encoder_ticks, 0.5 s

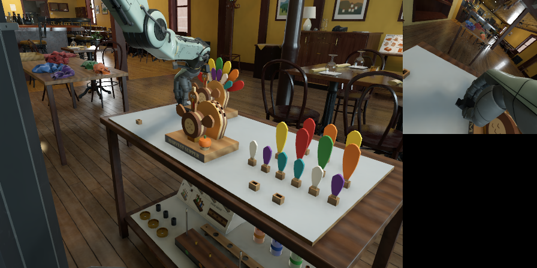R joints -66 39 44 32 -63 -62, 261 662 95, 0 0 -100, -47 88 0, 15, tips 20 38 148, 31 73 150, 8 72 149, -14 52 67. Torso joints 698. Base. Camera 370 -538 420, -2 93 -38, 100 2 1
1302,2492,2554,2416,1329,1340,15,20,38,148,31,73,150,8,72,149,-14,52,67,698,0,0,2048

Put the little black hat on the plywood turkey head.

1304,2471,2665,2396,1251,1389,0,21,55,143,30,65,147,7,64,146,-14,52,67,698,0,0,2048
